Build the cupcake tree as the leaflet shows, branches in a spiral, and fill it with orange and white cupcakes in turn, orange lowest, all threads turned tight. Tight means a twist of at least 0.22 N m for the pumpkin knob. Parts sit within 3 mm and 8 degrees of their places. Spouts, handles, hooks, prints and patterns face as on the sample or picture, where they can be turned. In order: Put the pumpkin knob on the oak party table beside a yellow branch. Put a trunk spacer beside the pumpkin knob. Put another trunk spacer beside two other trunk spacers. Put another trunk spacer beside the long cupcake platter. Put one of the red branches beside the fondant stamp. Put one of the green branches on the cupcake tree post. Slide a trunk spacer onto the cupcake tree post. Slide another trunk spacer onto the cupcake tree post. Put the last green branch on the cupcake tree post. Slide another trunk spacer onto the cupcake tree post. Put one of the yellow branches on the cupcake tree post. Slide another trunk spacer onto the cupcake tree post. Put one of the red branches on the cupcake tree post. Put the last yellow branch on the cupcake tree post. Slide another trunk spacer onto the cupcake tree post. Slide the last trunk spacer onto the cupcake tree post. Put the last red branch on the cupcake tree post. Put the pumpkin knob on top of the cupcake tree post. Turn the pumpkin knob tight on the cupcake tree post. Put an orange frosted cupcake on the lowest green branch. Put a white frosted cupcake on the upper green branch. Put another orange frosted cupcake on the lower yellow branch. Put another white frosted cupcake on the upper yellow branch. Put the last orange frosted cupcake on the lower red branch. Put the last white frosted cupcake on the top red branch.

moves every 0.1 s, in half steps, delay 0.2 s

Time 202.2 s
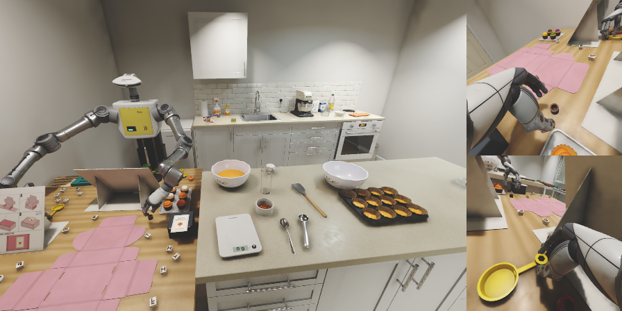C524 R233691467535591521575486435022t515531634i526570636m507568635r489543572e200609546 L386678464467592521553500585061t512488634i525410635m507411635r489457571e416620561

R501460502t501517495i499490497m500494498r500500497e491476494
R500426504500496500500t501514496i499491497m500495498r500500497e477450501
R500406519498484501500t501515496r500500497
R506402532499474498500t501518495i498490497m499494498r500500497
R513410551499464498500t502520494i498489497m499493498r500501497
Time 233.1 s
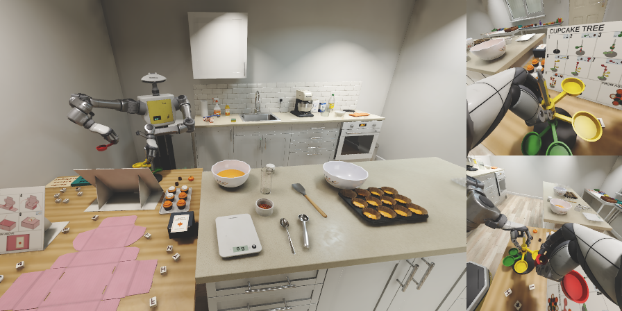C524 R304608549508592539598500480019t515532634i526567635m507567635r489547560e229552606 L343652572473592470428501570025t515471634i526429636m506430635r489453560e403615667

Rt498514496 Lt498510500i500489500m500488500r500501506
Rt498514496 Lt499508499i500491499m500490500r500501505
Rt498514496 Lt499505500r500502504
Rt498514496
Rt498514496 Lt500501500i500499500
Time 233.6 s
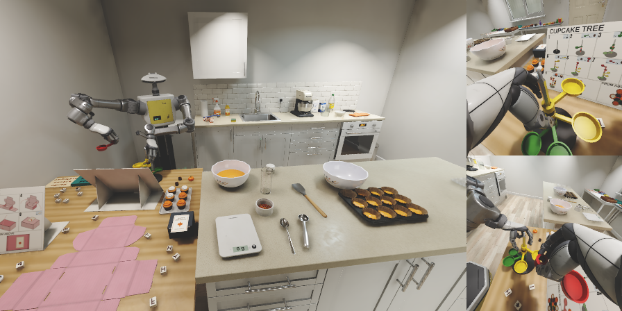C524 R304608549508592539598500480019t515532634i526567635m507567635r489547560e229552606 L343652572473592470428501570054t513485634i525414636m506414635r489455568e403615667

Rt498514496
Rt498514496
Rt498514497
Rt498514497 L513492509
Rt498514496 L540478522500502500500
Rt498515496 L572472530500506500500e572490527
Rt498515496 L598480530501514502500e594488542
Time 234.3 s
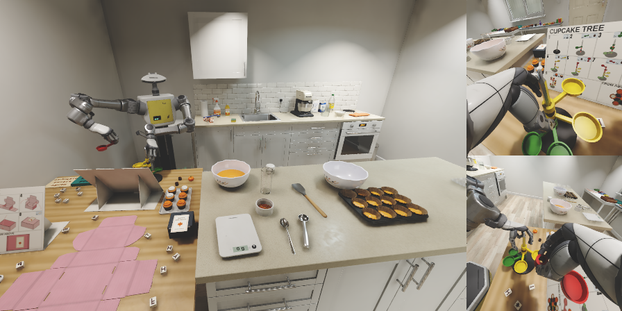C524 R304608549508592539598500480020t515531634i526567635m507567635r489547560e229552606 L344651572473592470428502570062t512488634i526410635m507410635r489457571e404615667

Rt498515496 L609502523501522502500e596492553
Rt498515496 L611528510500526500500e583498556
Rt498515496 L604550500502528499500
Rt498515496 L596566493503528501500
Rt498515496 L591574489500528500500
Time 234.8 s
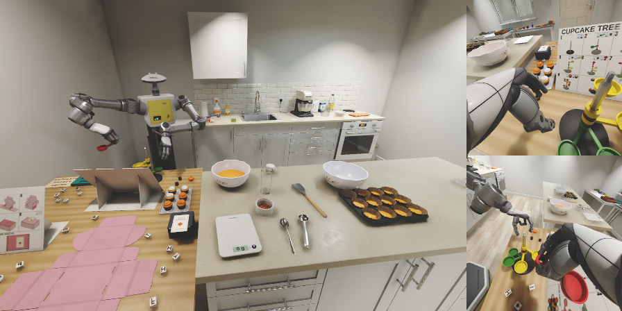C524 R304608549508592539598500480019t515531634i526567635m507567635r489547560e229552606 L370651577469592475440501580062t512488634i526410635m506410635r489457571e428613679

Rt498515496 L589578491500526500500
Rt498515496 L584576494500522500500e514502515
Rt498515496 L570564498500516500500e507498507
Rt498515496 L550544501500510500500
Rt498515496 L523520502
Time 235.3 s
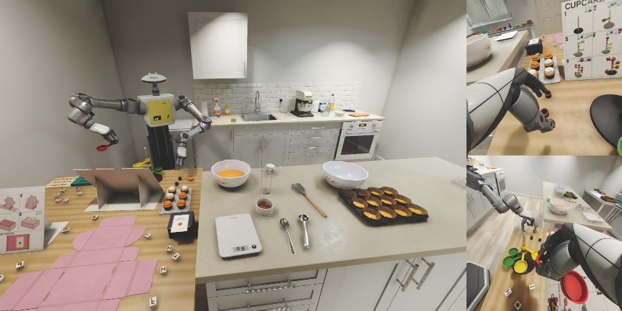C524 R304608549508592539598500480019t515531634i526567635m507567635r489547560e229552606 L392669575464592485460500592062t512488634i526410635m506410635r489457571e438615688

Rt498515496
Rt498515496 L499498503
Rt498515496
Rt498515496 L499504498t501497500i500503500m500503500
Rt498515496 L492518488t501493500i500507500m500506500
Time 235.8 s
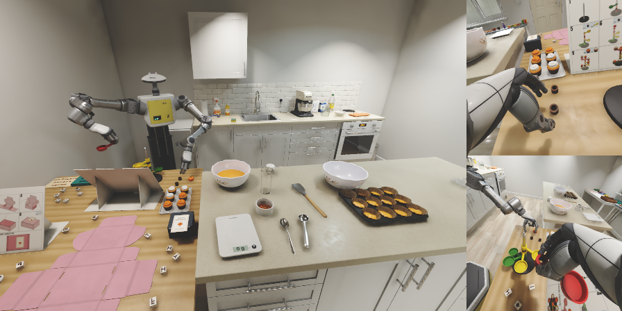C524 R304608549508592539598500480019t515531634i526567635m507567635r489547560e229552606 L401677574463592487466500594062t512488634i526410635m506410635r489457571e438615689

Rt498515496 L488532484t502490500i500510500m500509500
Rt498515496 L490540488t502489500i500511500m500511500
Rt498515496 L494542494t502490500i500511500m500511500
Rt498515496 L497542499t501491500i500511500m500511500
Rt498515496 L501534502t501491500i500510500m500511500
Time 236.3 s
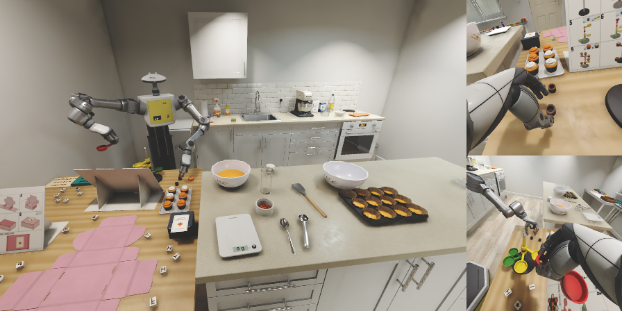C524 R304609549508592539598500480019t515531634i526567635m507567635r489547560e229552606 L399684571463592487466499594043t514479634i526420635m506419635r489457571e433619686

Rt498515496 L500518504t501492500i500505500m500505500
Rt498515496 Lt500498500i500504500m500504500
Rt498515496 Li500502499m500501499
Rt498515496 Lt500493497i499506498m500505498r500499498
Rt498515496 L499484503500502500500t501484495i498509497m500507497r500500497
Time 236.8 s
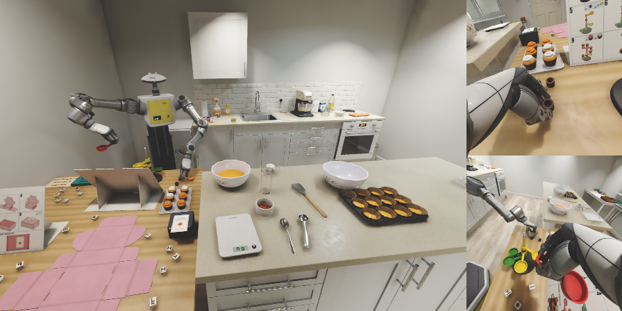C524 R304608549508592539598500480019t515531634i526567635m507567635r489547560e229552606 L398691570463592487466500594021t515468634i526431636m507432635r489457571e429623686

Rt498515496 L497448502t501483495r500500497e519466493
Rt498515496 L492410503500504500500t500489497i499508498r500500497e531446492
Rt498515496 L486388504500510500500t500487497i499509498r500500497e531432489
Rt498515495 L478376502500514500500t501486496i499510497m500506498r500500497e527418483
Rt498515495 L468376502500516500500t501483495i498511497r500499497e519418481
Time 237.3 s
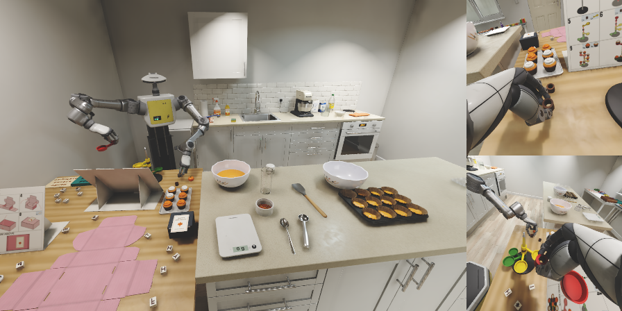C524 R304609549508592539598500480019t515531634i526567635m507567635r489547560e229553606 L398681570463592487468500595017t516467633i525432635m507435634r489457568e434617685

Rt498515496 L456378502501518502500t501483495r500499497e510420479
Rt498515496 L447384503501520502500t501482495i498512497m499508497r500499497e502424477
Rt498515496 L439388501500520500500t501482495i498512496r500499497e492426472
Rt498515496 L430394502500520500500t501483495e482430469
Rt498515496 L419400504500520500500t501486496i498510497m500505498r500499498e474438467
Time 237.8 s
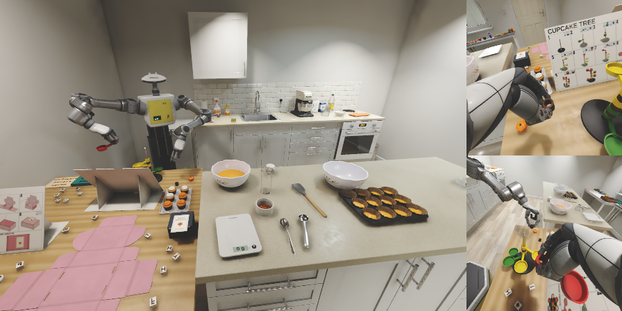C524 R304609549508592539598500480019t515531634i526567635m507567635r489547560e229553606 L389652570462592492481500598016t516467634i526432636m507436634r489456563e439596682

Rt498515496 L410410503501520502500t500492498i499507498m501500500r500498499e465444463
Rt498515496 L404424502500518500500t500492498
Rt498515496 L394440501500516500500t500493498
Rt498515496 L392456502500514500500t500493498
Rt498515496 L405482504500512500500t500494498
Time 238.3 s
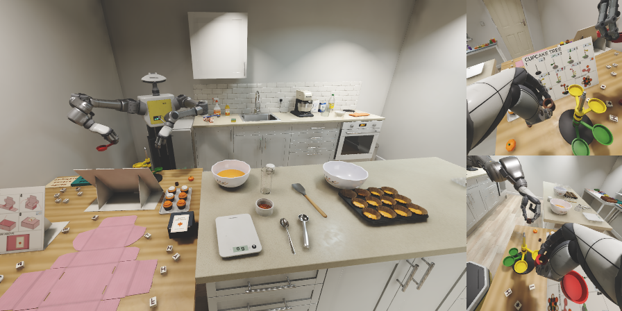C524 R304609549508592539598500480019t515531634i526567635m507567635r489547560e229553606 L365624571461592500500500600016t516467634i526432636m507437634r489453560e432579673

Rt498515496 L432500505501508502500t500494498m499500500
Rt498515496 L469502503t500493498
Rt498515496 L495498503498500501500t500491498i498508498m500501500
Rt498515496 Lt500489497m500502499
Rt498515496 Lt500488497i498509497
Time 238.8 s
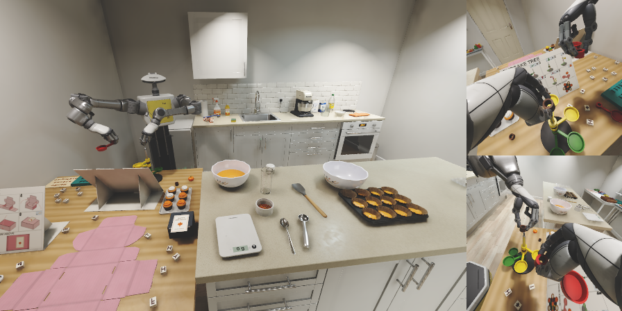C524 R304608549508592539598500480019t515531634i526567635m507567635r489547560e229552606 L343619571461592504510499600017t516468634i526432636m506437634r489453560e421577666

Rt498515496 Lt500489497
Rt498515496 Lt500490497i499508497
Rt498515496 Lt500489497
Rt498515496 L500498504t500489497
Rt498515496 Lt500488497i498509498
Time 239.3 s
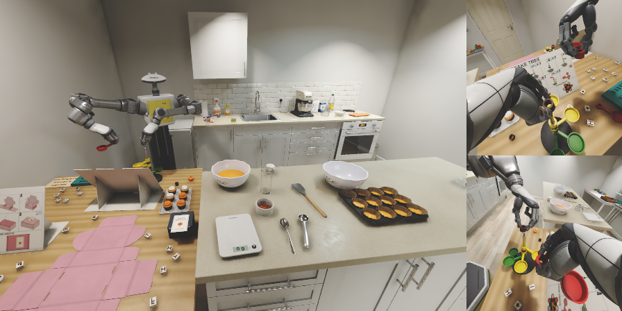C524 R304608549508592539598500480019t515531634i526567635m507567635r489547560e229552606 L343619571461592504509500600016t516468634i526433635m506438634r489453560e421577666

Rt498515496 Lt500488497
Rt498515496 Lt500488497m500502499
Rt498515496 Lt500489497
Rt498515495 L500500504498500489500t500491498m500501500
Rt498515495 L499504503498500478500t499491498i498509497
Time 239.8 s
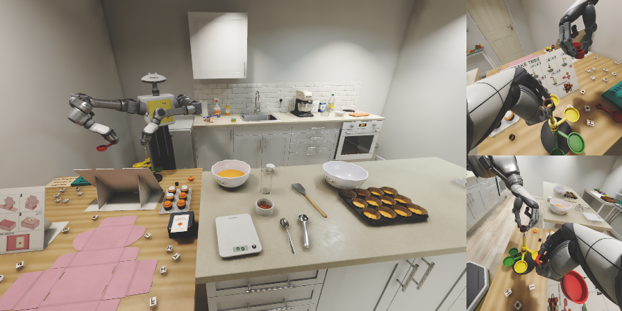C524 R304608549508592539598500480019t515531634i526567635m507567635r489547560e229552606 L343619572461592504509500600016t516467634i526432636m506437634r489453560e421577666

Rt498515496 L497512502499500479500t499492498e474480486
Rt498515496 L499520503499500484500t499492498i499507498m501500500
Rt498515496 L502524503499500491500t499492498
Rt498515496i498493498 L500526504t499493498m500499500
Rt498515496 L500526504t499493498i499506498r500501500
